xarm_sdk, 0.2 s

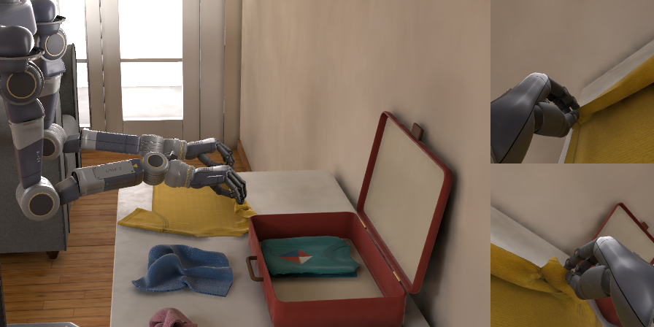R 606 -101 57, 64 -5 -77, 77 -6 64, 0, tips 17 50 120, 26 58 125, 4 54 124, -12 51 122, -27 53 109. L 600 190 31, 70 2 -71, -71 -2 -70, 0, tips 15 -47 121, 20 -59 126, 4 -55 124, -13 -50 121, -27 -52 109. Base. Camera 420 -1970 858, 10 93 -35, 99 -10 2
right.set_servo_cartesian([605.6, -101.1, 57.1, 140.2, -0.2, 85.4])
right.set_gripper_position(0)
right.move_thumb(17.4, 50.5, 119.8)
right.move_index(25.6, 57.6, 125.2)
right.move_middle(3.6, 53.6, 124.1)
right.move_ring(-12.4, 50.7, 121.9)
right.move_little(-27.2, 52.8, 109.3)
left.set_servo_cartesian([599.7, 190.2, 31.3, -135.4, 0.3, -88.3])
left.set_gripper_position(0)
left.move_thumb(15.4, -47.5, 120.8)
left.move_index(20.5, -58.7, 126.0)
left.move_middle(3.7, -54.7, 124.3)
left.move_ring(-12.6, -50.0, 121.4)
left.move_little(-27.2, -51.8, 109.4)
base.move(0.0, 0.0, 0.0)

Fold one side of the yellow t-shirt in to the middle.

right.set_servo_cartesian([602.5, -100.9, 55.5, 139.8, -0.3, 85.4])
right.move_thumb(19.5, 72.5, 106.5)
right.move_index(19.8, 38.3, 116.3)
right.move_middle(4.5, 46.1, 120.1)
right.move_ring(-12.4, 50.6, 121.9)
right.move_little(-27.5, 53.2, 109.3)
left.set_servo_cartesian([599.8, 190.1, 31.2, -135.4, 0.3, -88.3])
left.move_thumb(19.4, -73.3, 105.8)
left.move_index(19.7, -35.4, 115.6)
left.move_middle(5.0, -46.8, 119.9)
left.move_ring(-12.6, -49.9, 121.4)
left.move_little(-27.1, -51.8, 109.4)
base.move(0.0, 0.2, 0.0)
